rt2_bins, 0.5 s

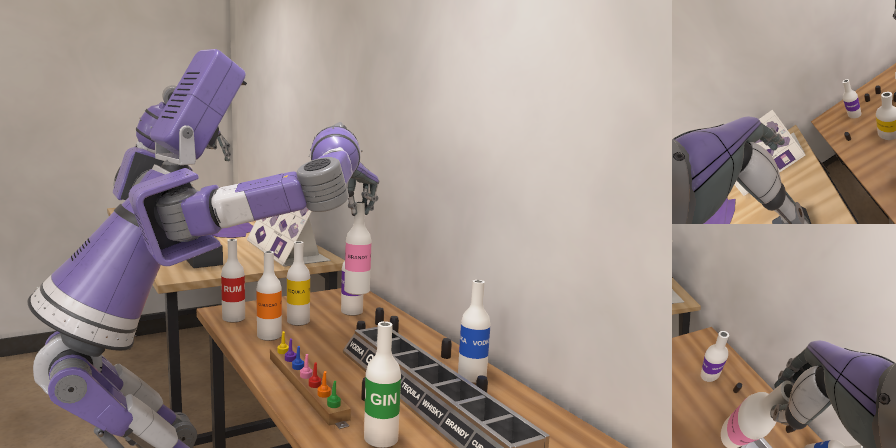R 573 -80 379, 0 0 -100, 97 23 0, 19, tips 15 27 124, 24 62 126, 6 61 125, -10 43 56. L 313 475 467, 0 0 -100, -100 0 0, 96, tips 15 12 123, 23 -106 124, 6 -106 125, -10 -40 66. Base. Camera -217 -1515 703, 44 87 -22, 90 -44 2

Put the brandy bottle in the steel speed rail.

0 131 34 128 128 128 83 243 128 128 128 128 128 128 128 128 128 128 128 128 128 128 128 128 128 128 0 128 128 128 128 128 128 128 128 128 128 128 128 128 128 128
